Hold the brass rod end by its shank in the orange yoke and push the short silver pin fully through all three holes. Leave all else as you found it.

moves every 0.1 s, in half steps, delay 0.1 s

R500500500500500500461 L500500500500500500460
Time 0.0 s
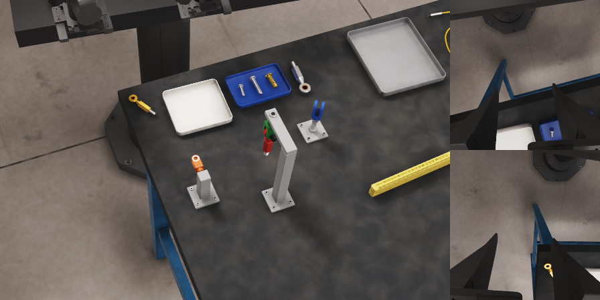C557 R424835548501600499596500528075 L492840574500600498597500526075

R519506483496492496500 L512508475496500498460
R549516456491482491500 L530520438488500497462
R585534426483466485500 L558532393477500494500
R621554395476452480500 L589544349469500490500
R645566373468440474500 L611552319463502489500
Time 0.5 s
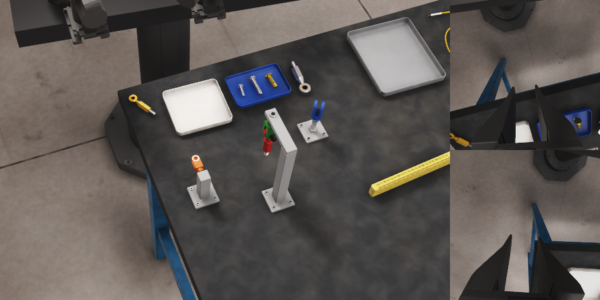C557 R431838543503600497593498537036 L498842567501600494596500528028

R652570363464434471500 L620554307461504487500
R650566363462434471500 L617550311461508487500
R643560369462436471500 L607546322461510487500
R628552382466442474500 L593540343465510487500
R613544402470448478500 L579536366469510486500
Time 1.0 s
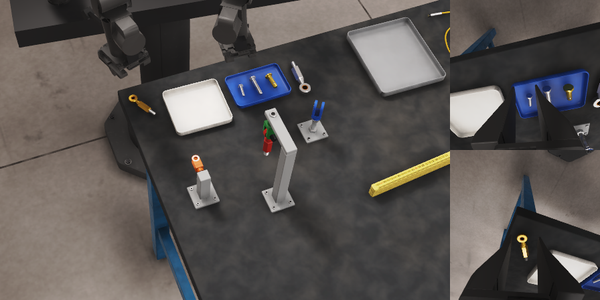C557 R453851524518597485575496566036 L519851538507597476596501529028

R594534419475456482500 L562530391475508488500
R576524438481464485500 L548524412479506489500
R559516456485474487500 L535518433
R544512467489480491500 L524512448
R534508477 L519508461492504495500
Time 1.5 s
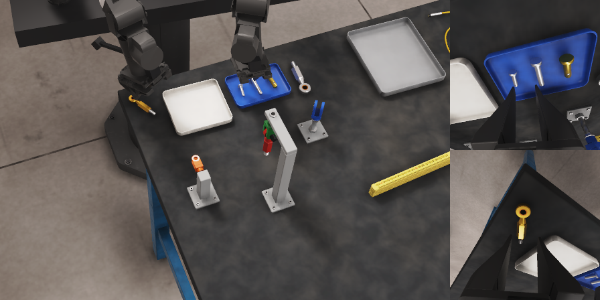C557 R463855514527594479563499578036 L527854526509594467596500527028

hold
R525506488496490494500
hold
L511510479
hold
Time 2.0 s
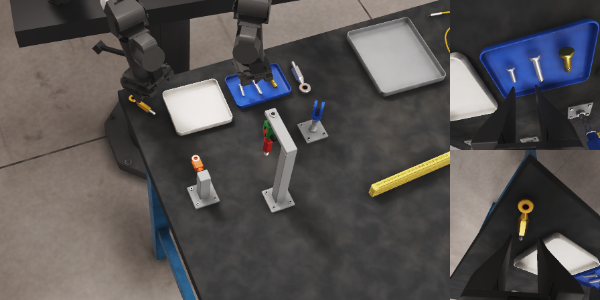C557 R464855513528593478561500579036 L527854525509594466597500526028

R509502489496498496500 L501502482490498499500
R493496484490508497500 L489488487484494501500
R485516483492512499500 L477490488478490504500
R479554487496514500500 L471496492476486508500
R481568493498512502500 L473510490478486506500
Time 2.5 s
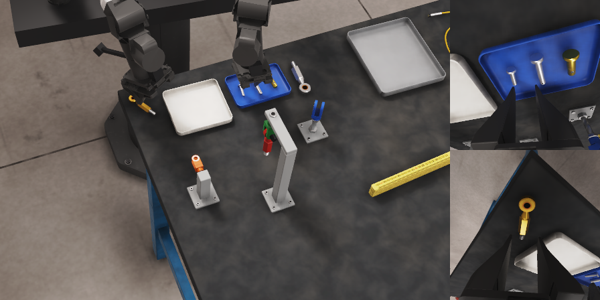C557 R464858512528593477562500578036 L526858526509593465596501527028

R485564489 L477530482482488505500
R491554487 L486540479486492501500
R495546486 L495538482490494501500
R495542490 L499532486
R493538492 L499532488
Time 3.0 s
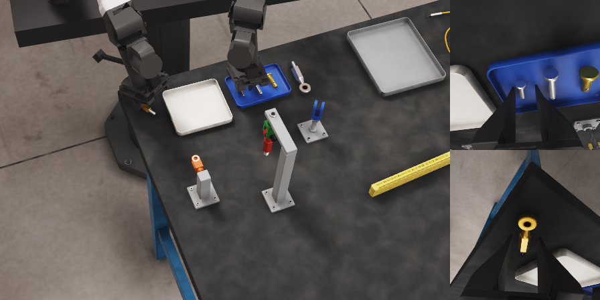C557 R463864512528593475564501577036 L523862525508592461595505530028

hold
R492532497
L502532502
hold
hold
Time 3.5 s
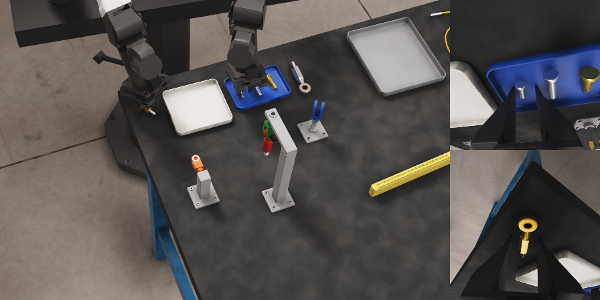C557 R463864512529592475564501577036 L522862524508591459595506530028

R496526500502504504500 L498514494496498500500
R498522504504500502500 L493498486492500501500
R498524504504500504500 L489494481490500503500
R496530506506500504500 L486492479488502503500
L484492477
L484492475
R496518502504500502500 L487492481
R498506500500500500500 L491494487492500501500
R498504500 L493496492
L496496498498500500500
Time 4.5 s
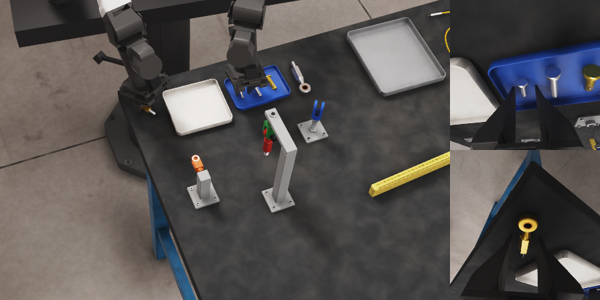C557 R463864512529592475564501577036 L522861522507590457595507529028

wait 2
L496496498498500500497
hold
L496496498498500500497
hold
L496496498498500500497
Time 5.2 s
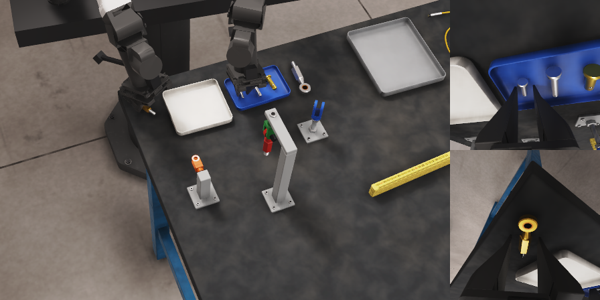C557 R463864512529592475564501577036 L522861522507590457595507529022

hold
L496496498498500500497
hold
L496496498498500500497
hold
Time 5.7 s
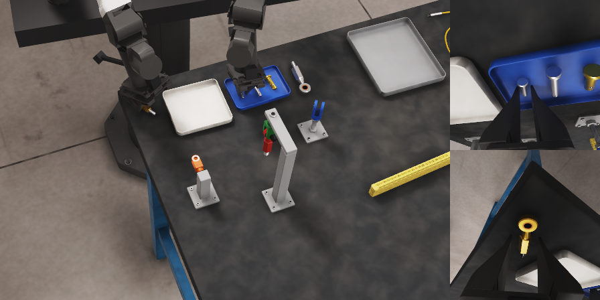C557 R463864512529592475564501577036 L522861522507590457595507529013

L496496498498500500497
hold
L496496498498500500497
hold
L496494498496500500500
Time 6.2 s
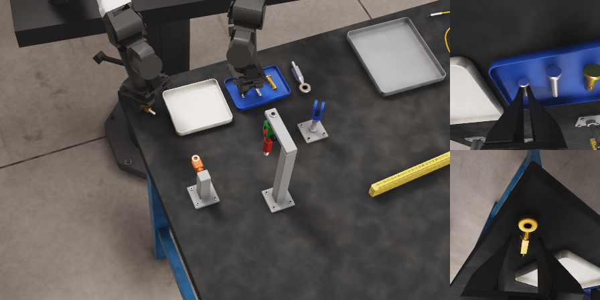C557 R463864512529592475564501577036 L522861522507590457595507529007

R498516502502500502500 L494478496492500501500
R496524506504500504500 L492458499488502503500
R496532506506500504500 L484442503486508505500
R495536508508500505500 L469428512486518505500
R492538507 L436428525488538505500
L401440539492560503500
L372460555500580498500
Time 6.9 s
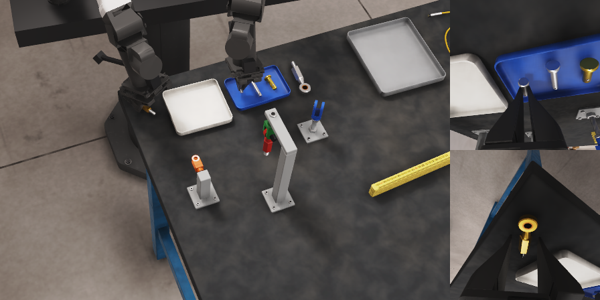C557 R463864512529592475564501577036 L517854524502588453598508520007

L357482569504594496500
R495538508 L361506578510600493500
R494534506 L376526581514596493500
R496522504504500502500 L410542565510576493500
R498510500502500500500 L441556540508554495500
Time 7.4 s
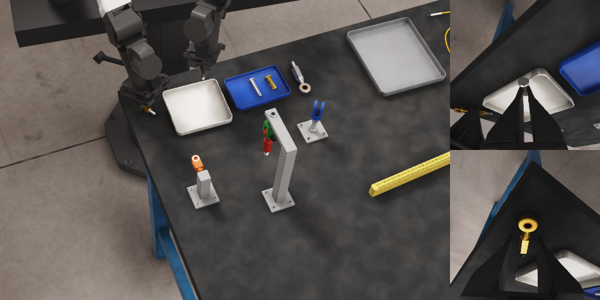C557 R463864512529592475564501577036 L492854534482589458595505470007

R500506500 L472566524506534498500
R500508500500500500500 L488566507
L494564498
L496560498
L496552498
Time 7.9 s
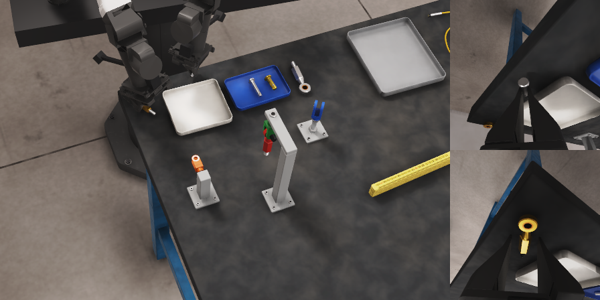C557 R463864512529592475564501577036 L489861537479590462591504458007

L496544498
L496538498
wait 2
R500506500500500500497 L500538496502502502500
R500502500 L502540494
R500502500500500500497 L503540490500500502500
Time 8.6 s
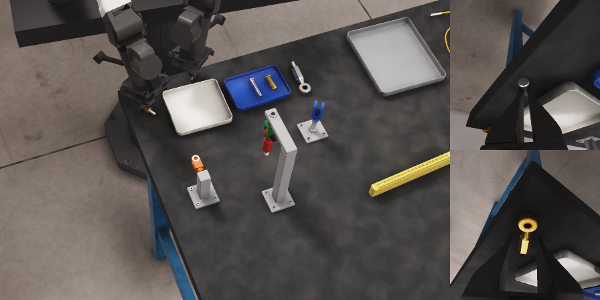C557 R463864512529592475564501577033 L489862537478590462591504458007

L505540486498500504500
R500502498500500500497 L505540484496500504500
L505538484
R500502498500500500497 L507534485496498500500
L507528487
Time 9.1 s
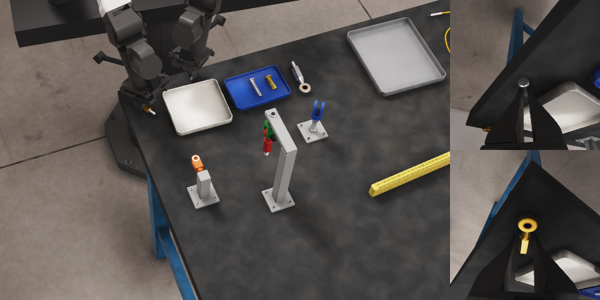C557 R463864512529592475564501577024 L489862536477590462591505458007

R500502500500500500497 L507528489498496498500
L507528489
R500502500500500500497
hold
R500502498500500500497
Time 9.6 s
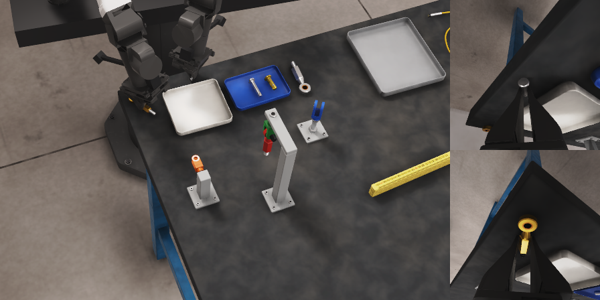C557 R463864512529592475564501577018 L489862536478590462591505458007

hold
R500502498500500500497
L505518492498498500500
R502500498498500498500 L502502494
R504498498 L500494496496500502510
L500492496
hold
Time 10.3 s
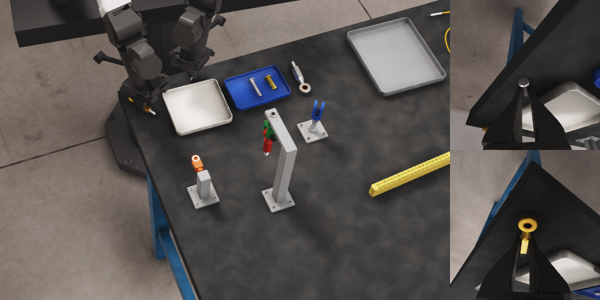C557 R463864512529592475563501577015 L489862536477589462591505458017

L500494496
R506484496496500496500 L500482494494498502500
R509456489489500493500 L497460490488498505500
R513432487485500489500 L497440488484498507500
R515414485481500485500 L497424486481498509500
R511400485479496485500 L491410487475504512500
R505396492479488487500 L481406489467516512500
R498410498483474493500 L471414490457532511523
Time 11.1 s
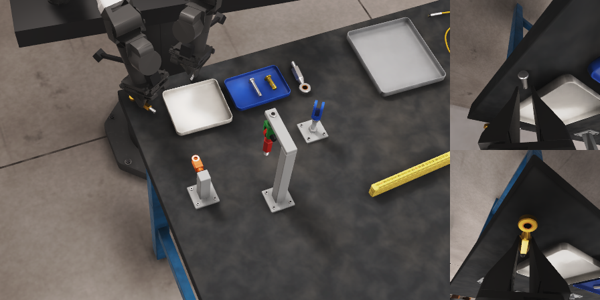C557 R464858511532590471563502577015 L489855535475587457590505458017

R489430509486456503500 L465428492442550506500
R483446515491440509500 L455438493428566501500
R479450520491426513500 L443438492412580496500
R479446518489418513500 L435430485397586493500
R479438514485412511500 L432420475385588490500
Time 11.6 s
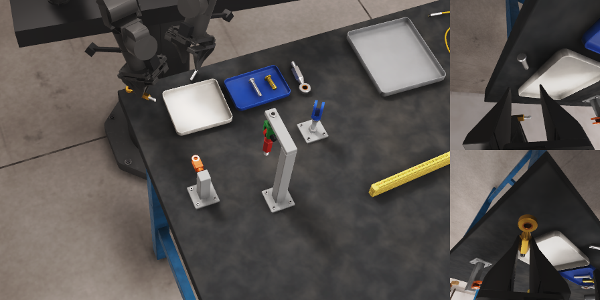C557 R462852513535590476543508590015 L486850538462574444576490436040

R483432513485408509500 L431424467381586485500
R485432513484406505500 L431442467380582479500
R489434515484406503500 L430450471380578473500
R491438517484406501500 L430446479378572471500
R493440521486406499500 L431442483375568469500
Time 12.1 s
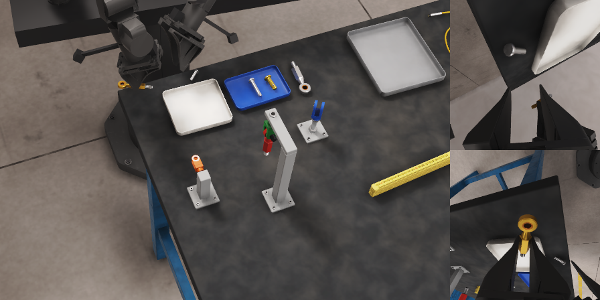C557 R458848516536593489496513599015 L478848537441546433539444427040

R497440520486406495500 L435448489373562467500
R501440520485408493500 L439448494375554467500
R503440520487414489500 L442442496377548469500
R507440520487422487500 L448432498384538474500
R509444517489432487500 L458424495394530480500
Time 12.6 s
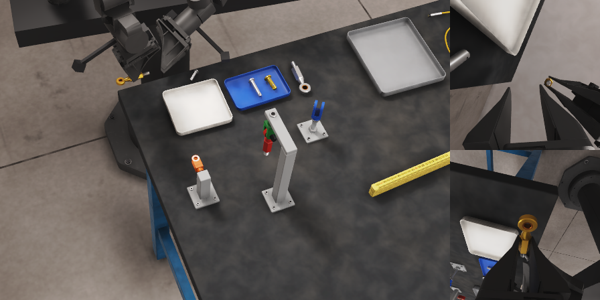C557 R457844520537593504451515586015 L469845534426517435507406467040

R509448515489444487500 L468428496411522484500
R509450511489458487500 L474438498429516489500
R507454510491468489500 L478444498445512494500
R506456506491478489500 L480454499458510497500
hold
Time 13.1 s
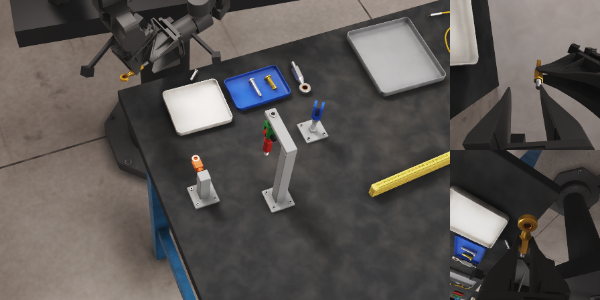C557 R458842523537592513430518569015 L465838534420499440496400507040

hold
hold
hold
R504460496
L486494497492506501488
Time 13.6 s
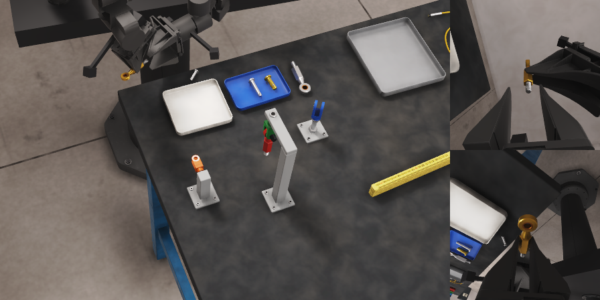C557 R458842524537592514428518567015 L465836534419495441496401514040

L476494498490508501500
L469498492490506501500
L468510480494500498500
L468518474496498496500
L468518474
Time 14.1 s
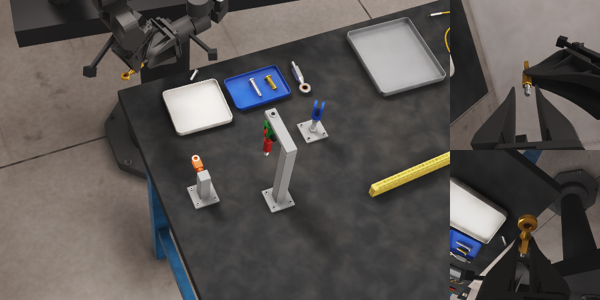C557 R458842523537592514428519566015 L462836533419494442496401516028

L472518476500496496500
L478520478
L483524481
L483528485
hold
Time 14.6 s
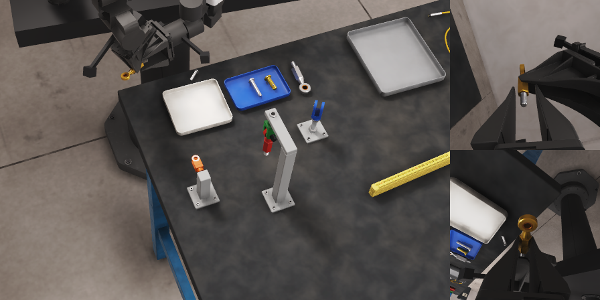C557 R458842523537592514428519566015 L458834530419491442497402519028

hold
L491528491
hold
hold
L491524493504498494472
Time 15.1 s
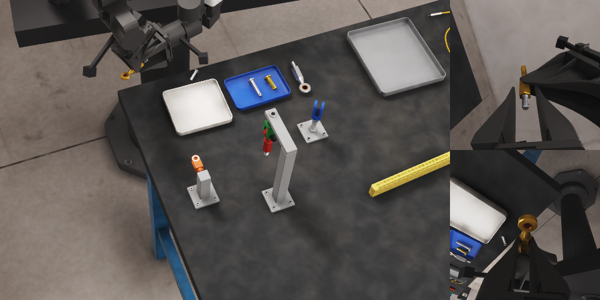C557 R458842524537592514428518566015 L458835530419492442497402518028

hold
hold
hold
R504462496493498490517
hold
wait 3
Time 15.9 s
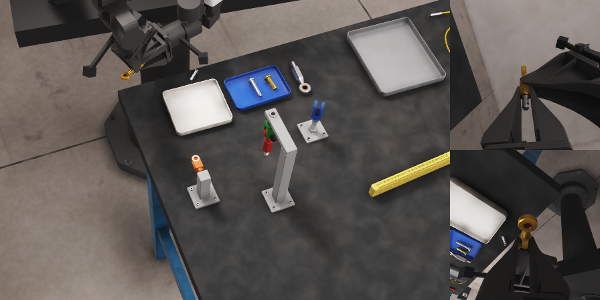C557 R458842524537592514428519566032 L458835530419493442496402517013

hold
L494508494500498498500
R502462496489498493500 L498468498490500505500
R502458498487500493500 L500434502483500511500
R500444498483500491500 L502424502
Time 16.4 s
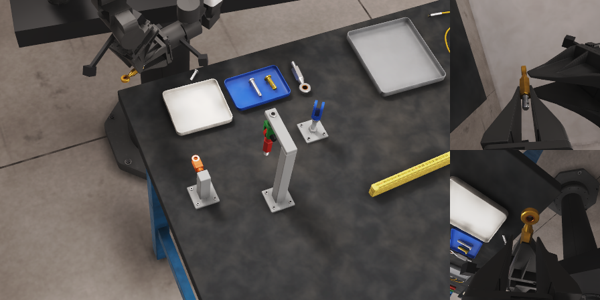C557 R458841524538592514428520566032 L458836529419494442495401516013

R500436500481500489500 L502424504483502513500
R498438500483500489500 L500424504
R498448500485500491500 L502428504483500513500
R498464500 L518440497489496511500
L541450487495492510500
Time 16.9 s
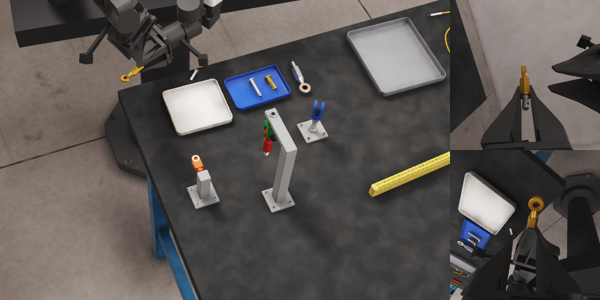C557 R458833524542591507429528565032 L458836529419494441495401516013

L572446473497484510500
R500488500496500498500 L603440458499476510500
R504510500500502506500 L631434452499470512500
R510534501505502514500 L645432451499466512500
R520544505506500522500 L653436457499466512500
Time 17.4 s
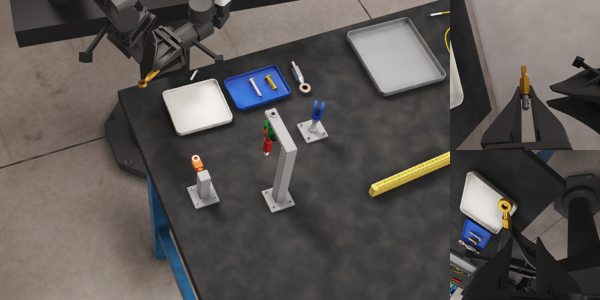C557 R459833524541591507429527564032 L474832522427493432496401514013

R535550510504498528500 L656444463501464510500
R549546512498496530500 L656448471503464510500
R555536514494496532500 L657450479503464510500
R557532516488496531500 L658450489503464510500
R559534514486496533500 L658452497501464510500
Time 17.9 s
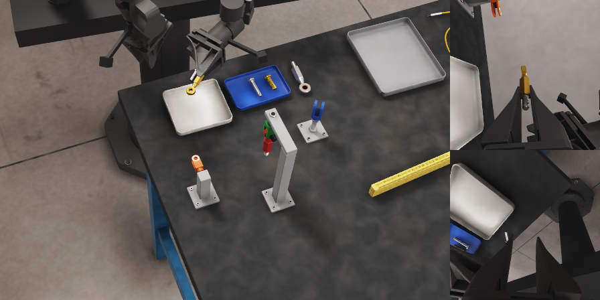C557 R468840527528596509422517560032 L502827516443492418497401511013

R555540518486496533500 L659454503501464510500
R558544520484498533500 L657456509501464510500
R556546524482498533500 L655458515501464512500
R556548530480498534500 L652458523501464512500
R557550536478496534500 L649460529499464512500
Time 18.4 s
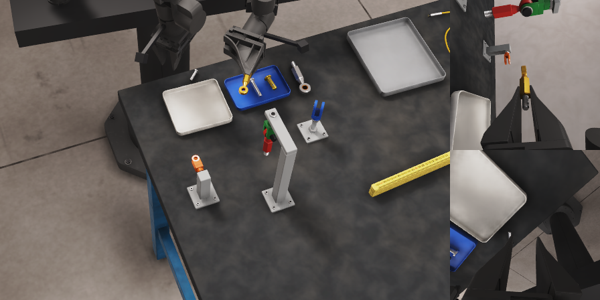C557 R481847532512599502416509553032 L530822516461492408500400509013

R557552540478496532500 L645462536499466510500
R553552540476496530500 L635466538499466510500
R547552537476498528500 L623468541499470510500
R536546529478498524500 L601472541499474508500
R528538522479500520500 L581474538499478508500
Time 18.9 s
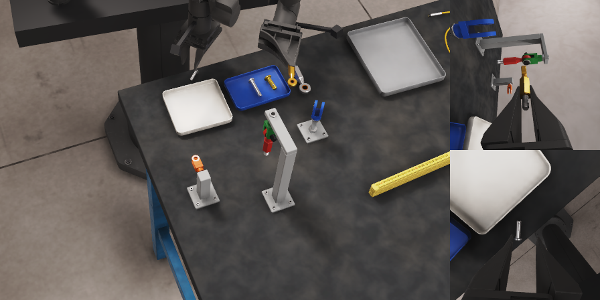C557 R493856541498600492412502547032 L554819521480492402503400508013

R517528515483502515500 L560478532498482506500
R513520507487502511500 L544480525498486504500
R508514501 L532482520
R506510500492502507500 L523482518496492502500
hold
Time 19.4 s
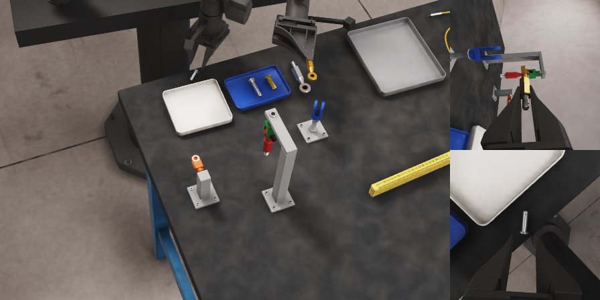C557 R495860544493599486411500546032 L562819524486492401504400507013

L513482515496494502500
R500510502496502506500
hold
R500512502496502506497
R504522496496500504500
R509532491496500502500 L509478511
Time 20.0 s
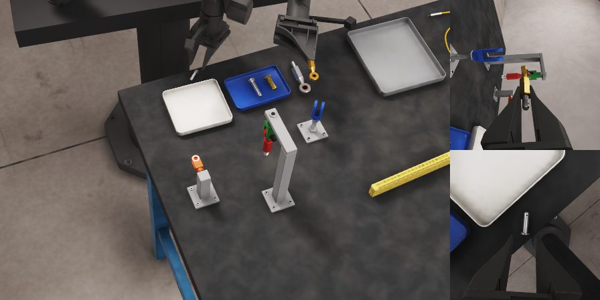C557 R496860543492598485411500546029 L562819524487493401504400507013

R507540489496500504500
R507544489
R505544490496500506500
R503540490496500506497
R503534492
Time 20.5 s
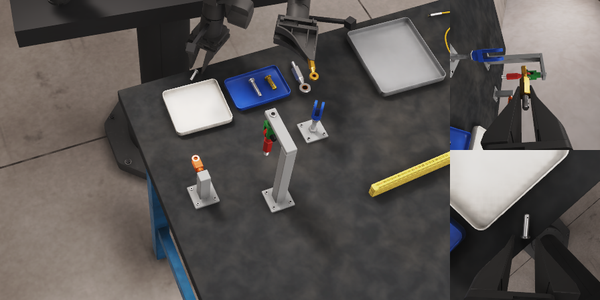C557 R496864543490598484411498546029 L562819524487493401504400507013

R503530492
hold
R503530492
hold
hold
R500534498500500506500
R496538502503500508500
R494540502
hold
hold
R494534502502500506500
R494530502500500504500
hold
R494530504500500502500
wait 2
R500504498498500498500
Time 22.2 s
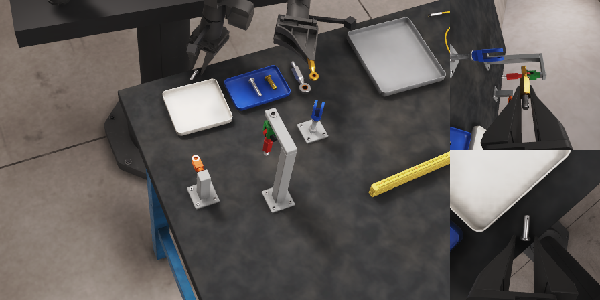C557 R495864542490598483411498546026 L562819524487493401504400507013

R506482494496500496497
R506476494494500494500
R506476494496500494497
hold
R506478494496500496497
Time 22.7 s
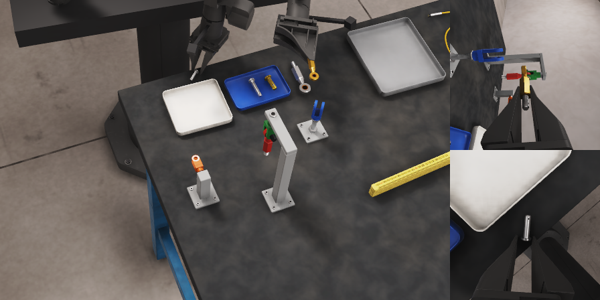C557 R496864542490598482411499546021 L562819524487493401504400507013

hold
R506478494496500496497
R506478494
R506478494496500494497
hold
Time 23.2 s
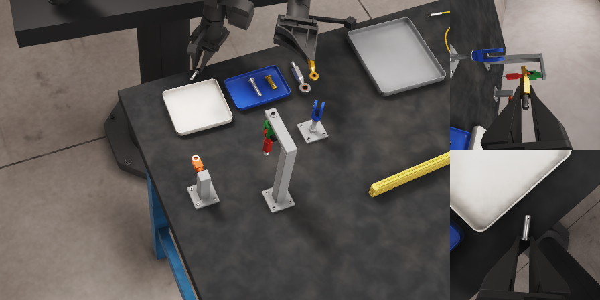C557 R496864542490598482411499546013 L562819524487493401504400507013

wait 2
R510462495495500490497 L504476506494498498500
R514444497493500486500 L500476500492500499500
R518428497493500480500 L498476498
R522414492490502477500
R525406484492510467500 L500474500492500497500
R530410474493522456500 L502476498
